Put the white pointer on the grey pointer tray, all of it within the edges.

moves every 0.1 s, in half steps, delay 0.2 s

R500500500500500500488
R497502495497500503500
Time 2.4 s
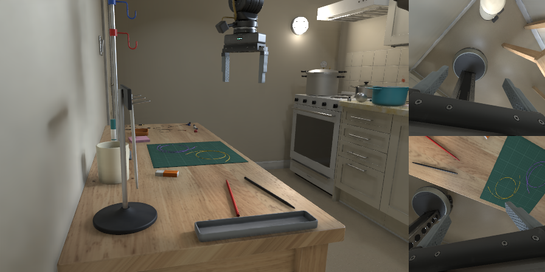C512 R530507471500600500423500564110e589424485 L644492325500600500423500564110e701389310

R491504489491502510476e513498510
R482510478482502517500e525506527
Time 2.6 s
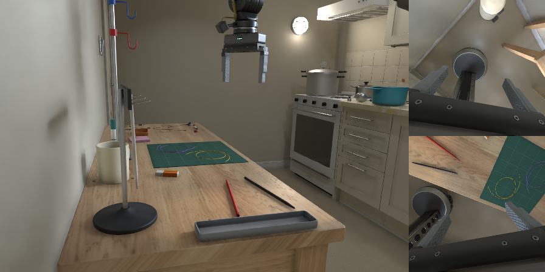C512 R530508471500600500423500564109e589424485 L644492325500600500423500564110e701389310

R474514469476504524487
R466516460471504527500
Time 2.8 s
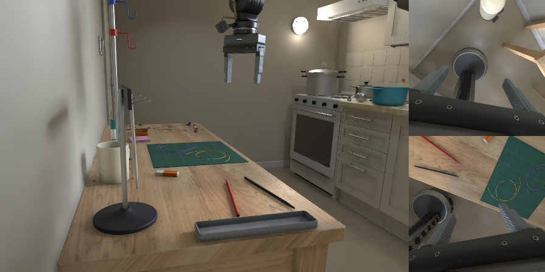C512 R529508470496600497424499565086e590424486 L643492325500600500423500564110e700389310

R461518456470504528488
R460520454470504528500
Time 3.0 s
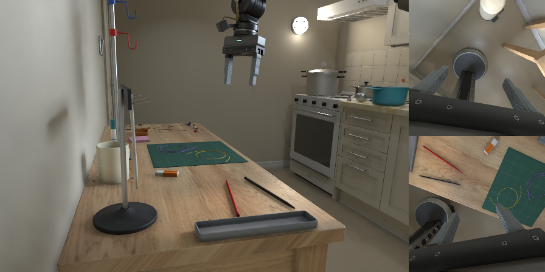C512 R526510466488599488425499566074e593426489 L644492325500600500423500564110e701389310

R459520450470506528488
R458518447470506528500
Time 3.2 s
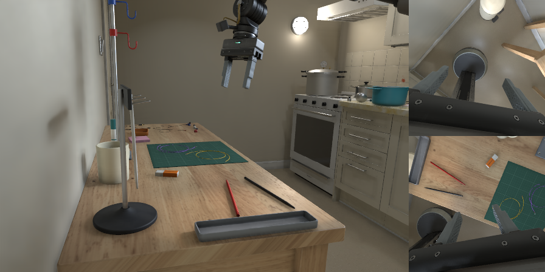C512 R523511462479596479425499567062e595430494 L644492325500600500423500564110e700389310

R455518444472506529487
R453520441472506531500
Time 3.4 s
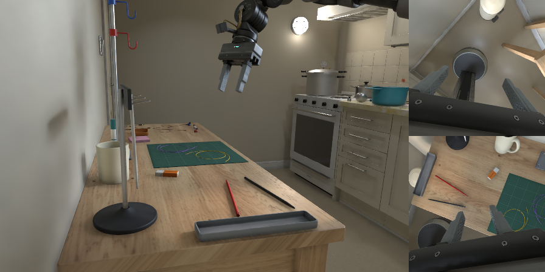C512 R519514457470591470427499568050e597435497 L643492325500600500423500564110e700389310

R449522440472506531500
R448522440472506531500
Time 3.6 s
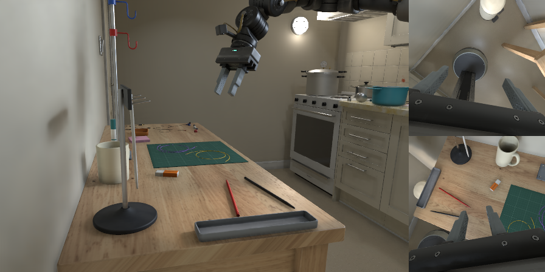C512 R514515452462584463428498570037e598440500 L644492325500600500423500564110e700389310

R446522437472506529500
R445522435472508529500
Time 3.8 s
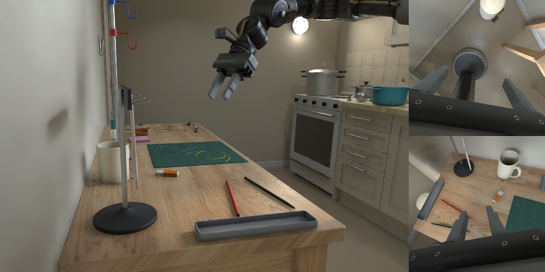C512 R509517446453576456430498571037e598445501 L644492325500600500423500564110e701389310

R444522432473508532500
R440522431473510532500
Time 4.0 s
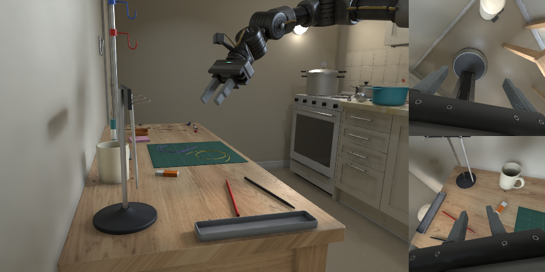C512 R504520440445567450432499573037e596450501 L644492325500600500423500564110e701389310

R438522430473510532500
R438522430473510532500
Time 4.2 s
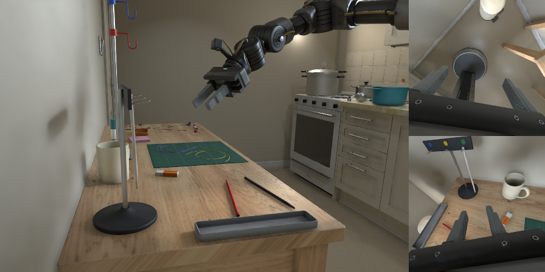C512 R499522433438557446434498575037e593455500 L644492325500600500423500564110e701389310

R437522428475510532500
R434520429475512532500
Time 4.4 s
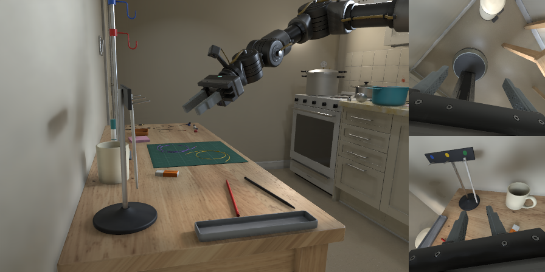C512 R493524427431545444436499577037e588460497 L644492325500600500423500564110e701389310

R432520429476514530500
R442518438479512527500
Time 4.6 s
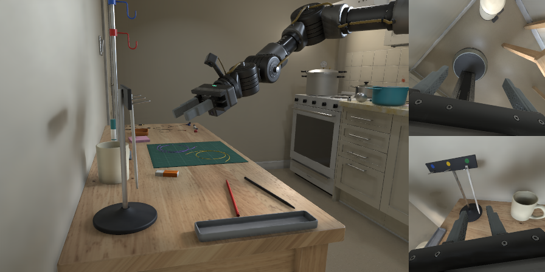C512 R487526420425533443439499579037e582464491 L644492325500600500423500564110e701389310

R456512453483510520500
R474506475492506512500
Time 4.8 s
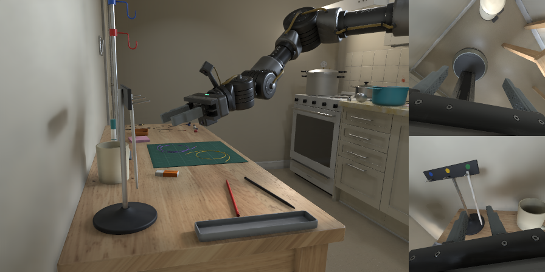C512 R480527413420521444442501582037e575469483 L644492325500600500423500564110e701389310

R490502491496504507500
hold
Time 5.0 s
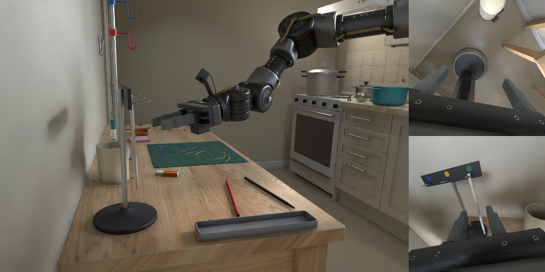C512 R476528409418514445445501583037e570474476 L643492325500600500423500564110e701389310

hold
hold
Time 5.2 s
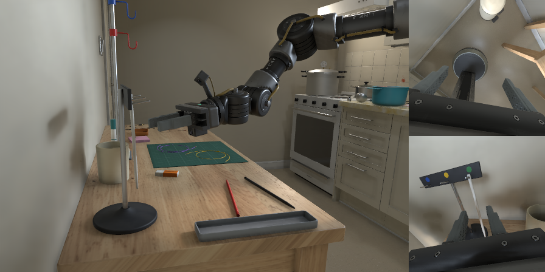C512 R476528408417512446445501584037e568476473 L643492325500600500423500564110e700389310

R485504489
R469506478501500498500
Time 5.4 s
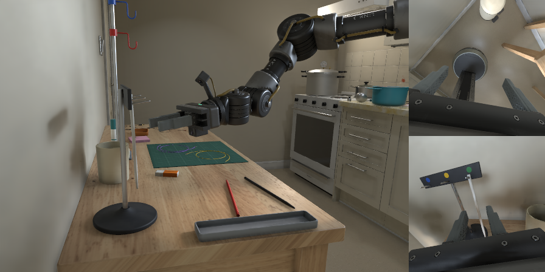C512 R476528408417511446446501584037e568476473 L644492325500600500423500564110e700389310

R457508470
R455506469501500498487
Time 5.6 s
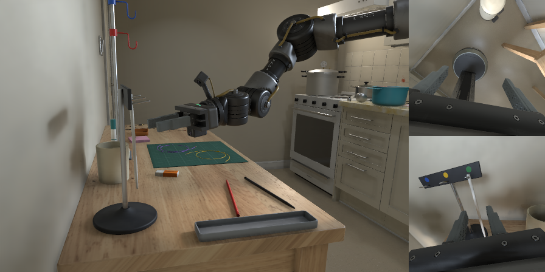C512 R474529407417511446445501584037e568477472 L644492325500600500423500564110e700389310

R463506476
R474502483
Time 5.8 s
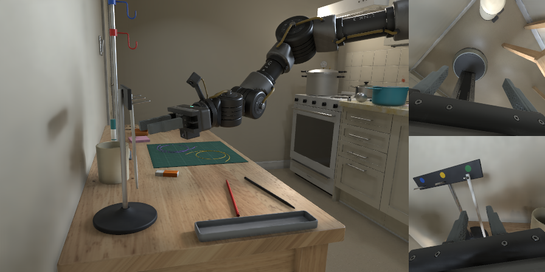C512 R470530404417512446445501584037e566478469 L644492325500600500423500564110e700389310

R488502492
hold
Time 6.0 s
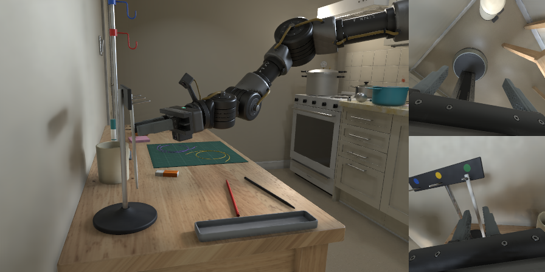C512 R467530402417512445445502584024e564480465 L643492325500600500423500564110e700389310

hold
R502498501499500502476
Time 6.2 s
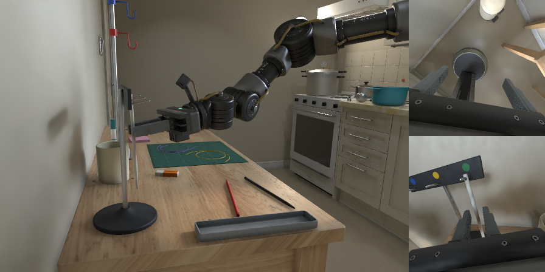C512 R465530401417513446445502584024e564481463 L644492325500600500423500564110e700389310

hold
R500500500500500500500
hold
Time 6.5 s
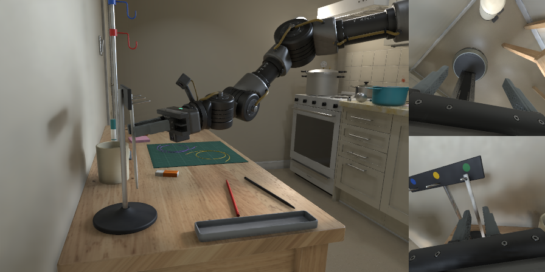C512 R466530401417512446445501584024e564481463 L644492325500600500423500564110e700389310

hold
hold
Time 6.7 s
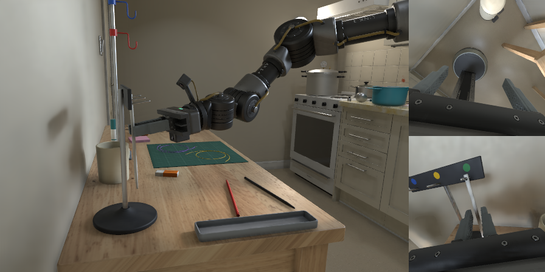C512 R466530401417512446445501584010e564481463 L644492325500600500423500564110e700389310

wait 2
R506498502501500496500
R513496504502500492500
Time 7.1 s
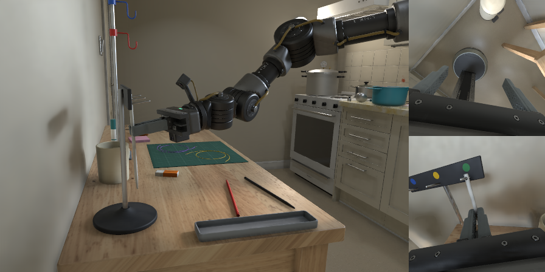C512 R465530401417512446445502584006e564481463 L644492325500600500423500564110e700389310

R526494510504500489500
R536494511504500487500
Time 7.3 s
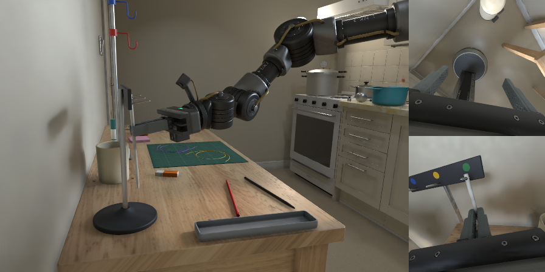C512 R466530401417514446445502584006e564481464 L643492325500600500423500564110e700389310

R547492517505500483500
R552492516506500481500
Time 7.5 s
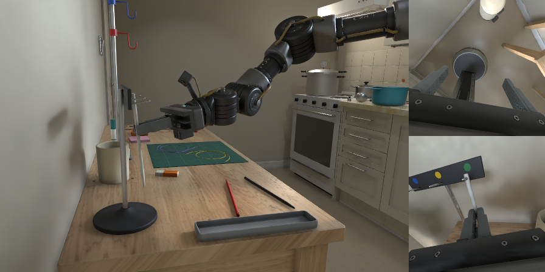C512 R469530402418517446446503584006e565479466 L643492325500600500423500564110e700389310

R551496512508502475500
R546502502511504470500
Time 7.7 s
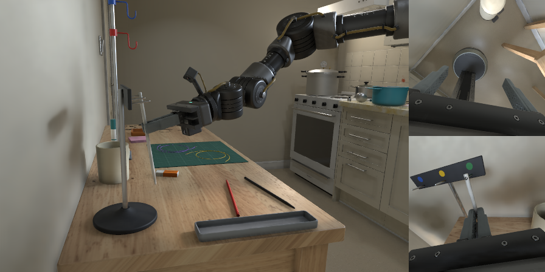C512 R473529404419523447446504584006e567475471 L644492325500600500423500564110e700389310

R542508492515504465500
R545514485516506463500
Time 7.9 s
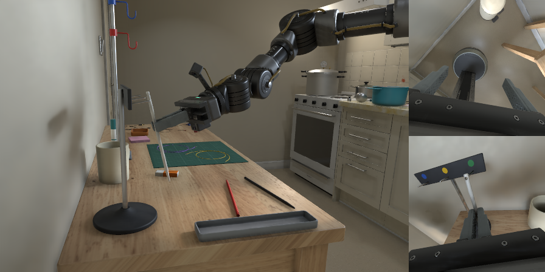C512 R478529405420531448447507585006e570472476 L644492325500600500423500564110e700389310

R548518479516506461500
R550522474516506461500
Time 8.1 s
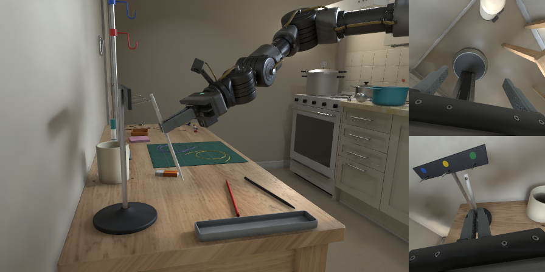C512 R482530404424542451449508586006e572470479 L644492325500600500423500564110e700389310

R549524469516506461500
R551528465516506461500
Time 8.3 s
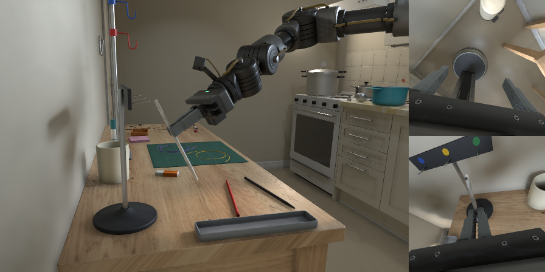C512 R486532402429554455452510587006e572469479 L644492325500600500423500564110e700389310

R552532462519506460500
R551534457518506462500e459496435
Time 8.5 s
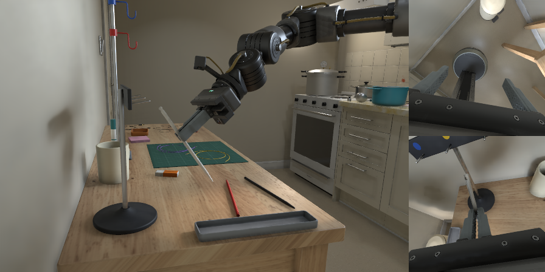C512 R491534399435565460455511589006e571468478 L644492325500600500423500564110e700389310

R550536455518506462500e457494424
R550536453518506462500e457492417
